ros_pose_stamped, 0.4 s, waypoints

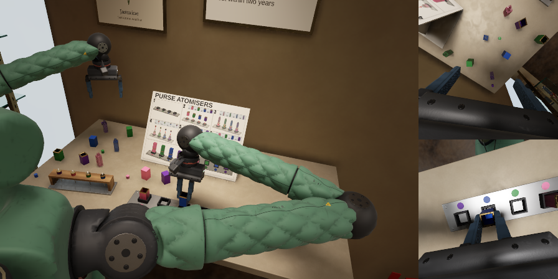R 394 -395 924, -22 10 -97, 42 91 0, 25. L 851 -103 1094, 0 0 -100, 0 100 0, 110. Base. Camera -342 -317 1638, 82 -17 -54, -16 -99 6
right_pose: {position: {x: 0.3940, y: -0.3951, z: 0.9243}, orientation: {x: -0.214, y: -0.969, z: -0.025, w: 0.121}}
right_gripper: {position: 0.0252}
left_pose: {position: {x: 0.8514, y: -0.1028, z: 1.0942}, orientation: {x: 0.000, y: -1.000, z: -0.001, w: 0.001}}
left_gripper: {position: 0.1100}
base: {forward: 0.0000, left: 0.0000, turn_left: 0.000}

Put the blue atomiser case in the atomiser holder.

right_pose: {position: {x: 0.3941, y: -0.3953, z: 0.9158}, orientation: {x: -0.214, y: -0.969, z: -0.026, w: 0.121}}
right_gripper: {position: 0.0142}
left_pose: {position: {x: 0.8516, y: -0.1030, z: 1.0944}, orientation: {x: 0.000, y: -1.000, z: -0.001, w: 0.000}}
